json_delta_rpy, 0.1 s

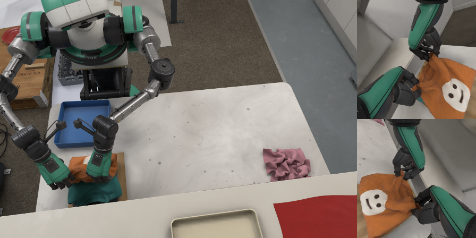R 707 -69 160, -7 -5 -100, 80 59 -9, 0, tips 17 44 122, 23 58 126, 4 56 125, -12 51 122, -28 54 109. L 703 50 159, -9 5 -99, -86 50 10, 1, tips 16 -42 122, 22 -58 126, 4 -57 126, -13 -52 121, -28 -53 110. Base. Camera 1092 262 1093, -53 8 -85, 13 99 2

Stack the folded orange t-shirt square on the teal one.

{"right": {"position": {"x": 3.4, "y": 0.6, "z": -3.4}}, "left": {"position": {"x": 3.3, "y": -0.4, "z": -4.3}, "grip": 0.00}}
